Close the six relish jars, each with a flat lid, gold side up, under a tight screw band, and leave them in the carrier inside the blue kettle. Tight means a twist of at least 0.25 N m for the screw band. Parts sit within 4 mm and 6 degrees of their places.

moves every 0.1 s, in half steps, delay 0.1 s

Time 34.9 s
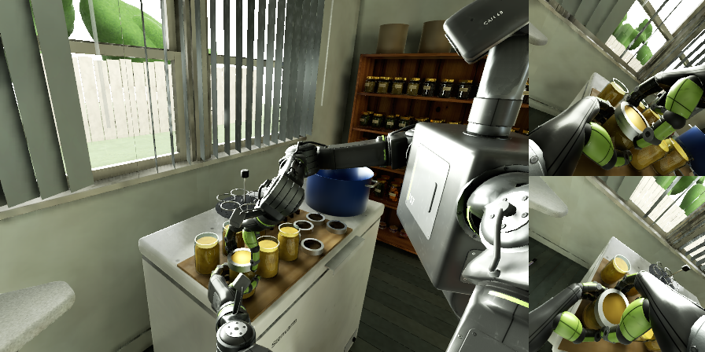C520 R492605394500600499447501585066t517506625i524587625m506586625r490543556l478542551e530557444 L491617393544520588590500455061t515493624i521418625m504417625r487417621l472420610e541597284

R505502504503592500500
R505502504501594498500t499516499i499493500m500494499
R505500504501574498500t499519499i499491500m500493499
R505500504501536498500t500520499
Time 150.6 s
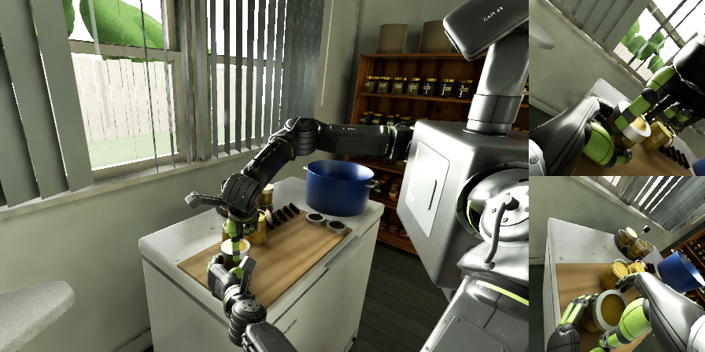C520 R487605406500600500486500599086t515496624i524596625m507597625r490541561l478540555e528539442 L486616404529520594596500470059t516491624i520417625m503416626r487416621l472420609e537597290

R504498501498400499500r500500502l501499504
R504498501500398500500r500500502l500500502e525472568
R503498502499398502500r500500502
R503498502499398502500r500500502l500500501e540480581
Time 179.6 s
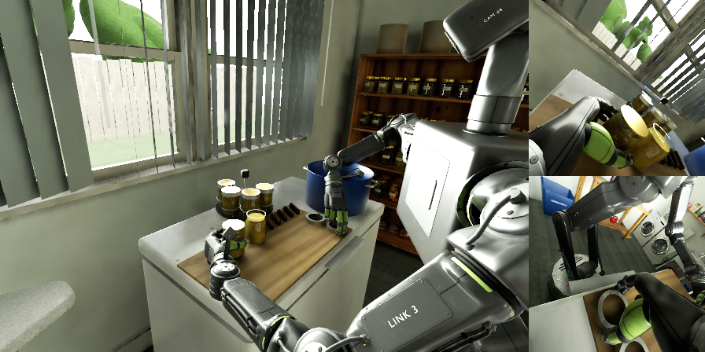C520 R572627475500600500500500400072t515504625i524591626m506591625r490540566l478539559e631541503 L482617432544521587589500455077t516498625i521407626m504406625r487407622l472405607e529597321

R501502498t500508500i500496500m500495500 L504500501t499491499i500510499m500512500r500511500l500512502
Rt500499500i500501500m500501500 Lt500491500i500511500m500512501r500511500l500516502
R501498498500500500500t500513500i500496500m500495499r500500498 Lt500489500i500512500m500512500r500511500l500512501
Rt501527498i499488500m500488498r500500497l501500497 Lt500495500i500502500m500501500r500500499l500501500
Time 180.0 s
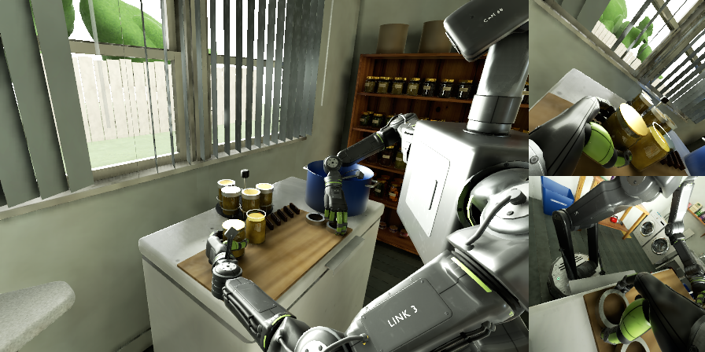C520 R572627475500600500500500400068t515505625i524588626m506588625r490540566l478539559e631541503 L482617433543521588590500456063t515494625i521416625m504416626r487416622l472420610e529598321

R502498497t502538494i499482499m499481497 Lt501479498i500507500m500502499r500502499l500497500
R502496497t502536494r500500497 Lt502465495i500513499m500506499r500503499l500498500
R501484496t502537493i499481498m500480496r500500497l501500498 Lt503462492i499517498m500509498l500501500
R496466495500498500500l500500498 Lt503462492i499520497m500512498r501506500l500501500
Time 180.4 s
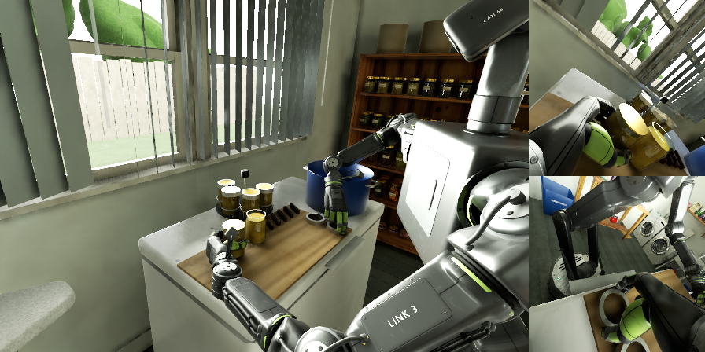C520 R572626475500600500500500400065t515507625i524587626m506587625r490540562l479539556e632540503 L482617433544521587589500455061t515490624i521415625m504415625r487414621l472417609e529598321

R477442488500492500500m500480496r500500497l500500498 Lt502463492i499521497m501513498
R456426478500484500500r500500497l500500498 Ll500501500
R438418470500478500500t502535494i498483499m499481497l500501498
R425418463500474500500t502533495i498484499m500482497r500501497l500501498
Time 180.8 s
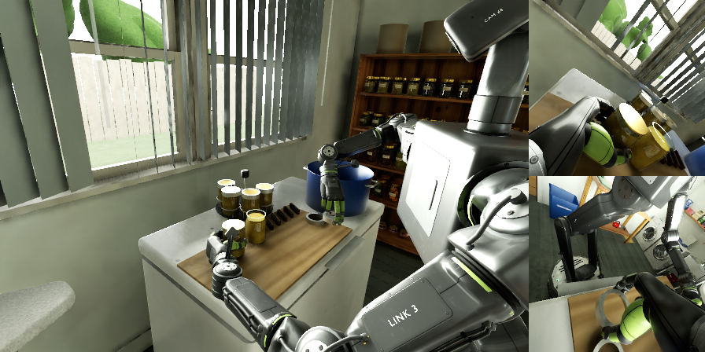C520 R563611471500600500511500401065t515507625i524586626m506587625r490540559l479540553e626541505 L482617433544521587590500455060t515490625i521416625m504415625r488415621l472418609e529598321

R419420461500472500500t502532495m500483497l500501498
R418424460500472500500i498485499e390488512 Le499498502
R413442457500472500500t502531495r499501499l500501499
R407460455500472500500
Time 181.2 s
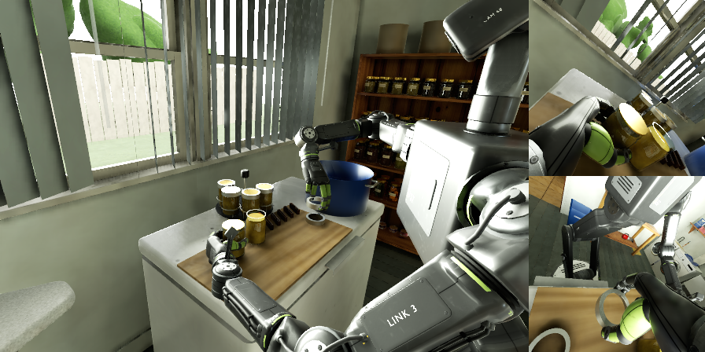C520 R544596463500600500532500405065t515507625i524586626m506587625r490541557l478541551e602539507 L482617433544521587590500455060t516490625i521416625m504415625r488415621l472418609e529597321

R400482450500472500500
R394494448500474500500t502531496m500484497r500502499
R393498447500472500500
R393498447502472501500t502530496
